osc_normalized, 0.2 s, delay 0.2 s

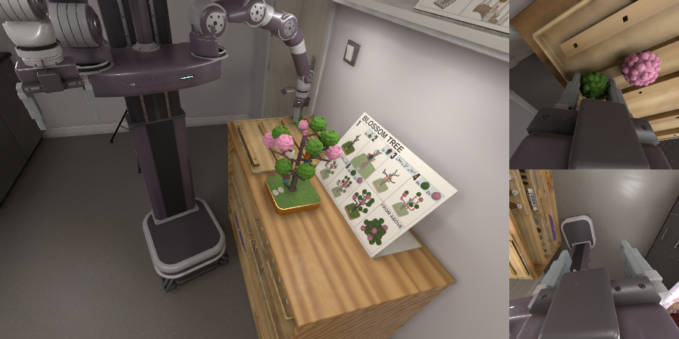R 323 -255 387, 0 0 -100, 0 -100 0, 94. L 50 666 40, 0 1 -100, 63 -78 -1, 49. Base. Camera 972 -174 701, -64 42 -65, 50 86 6

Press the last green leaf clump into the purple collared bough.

[0.000, 0.000, 0.000, 0.000, 0.000, 0.000, -1.00, 0.019, -0.133, 0.197, 0.000, 0.000, 0.000, 0.17, 0.000, 0.000, 0.000]
